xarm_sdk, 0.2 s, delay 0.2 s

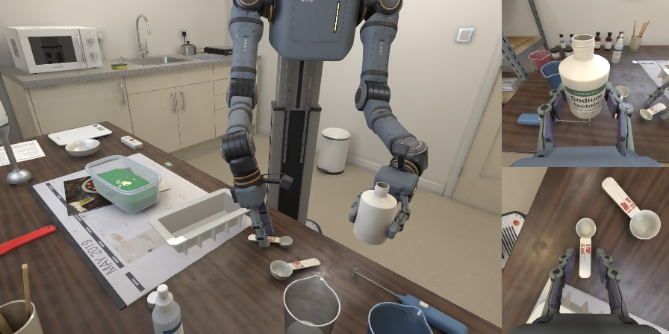R 581 -177 23, 14 30 -94, 95 -31 5, 38. L 695 18 148, 72 -64 -28, -66 -75 0, 62. Camera 1157 -243 501, -89 4 -45, 3 100 2
right.set_servo_cartesian([580.6, -177.5, 22.8, 177.2, -19.3, 72.8])
right.set_gripper_position(304)
left.set_servo_cartesian([695.5, 18.2, 147.9, 179.9, -73.7, -41.4])
left.set_gripper_position(496)

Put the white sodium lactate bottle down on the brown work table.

right.set_servo_cartesian([589.3, -161.0, 84.3, 177.0, -21.8, 71.3])
right.set_gripper_position(625)
left.set_servo_cartesian([695.4, 18.1, 148.4, 180.1, -73.8, -41.6])
left.set_gripper_position(445)
